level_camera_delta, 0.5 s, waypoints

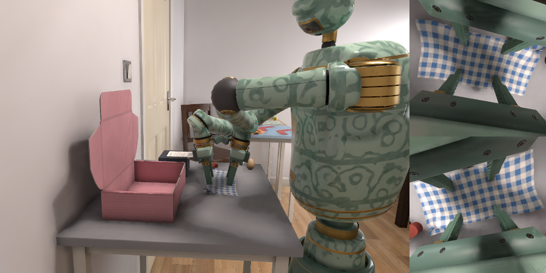R 28 353 995, 20 98 -2, -8 0 -100, 70. L 101 352 988, -22 98 2, 8 0 100, 70. Base. Camera 369, 0 20 98, 100 -2 0

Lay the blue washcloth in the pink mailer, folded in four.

R500505500500500500482 L500504500500500500482 B500500500
